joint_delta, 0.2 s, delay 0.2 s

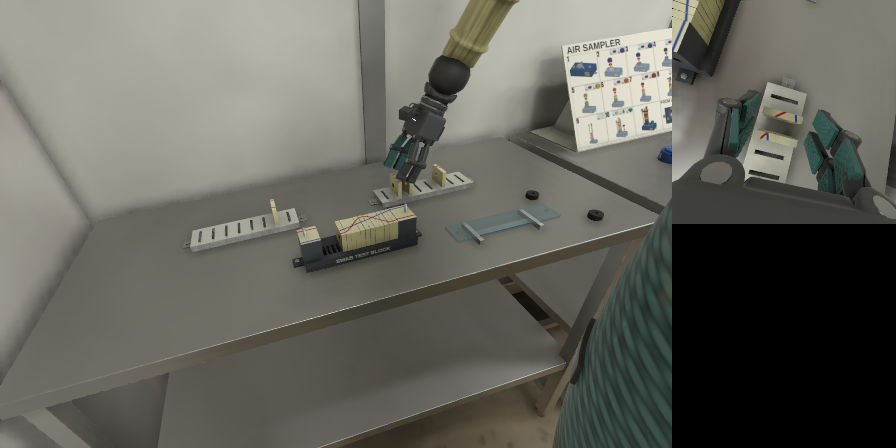R joints 154 26 -18 120 35 -27 64, 627 -402 79, 27 40 -88, 82 -57 -1, 66. Torso joints 605. Base. Camera 232 259 457, 57 -59 -57, -76 -64 -10

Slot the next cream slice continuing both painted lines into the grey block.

R494505503501502510496500 B500500500
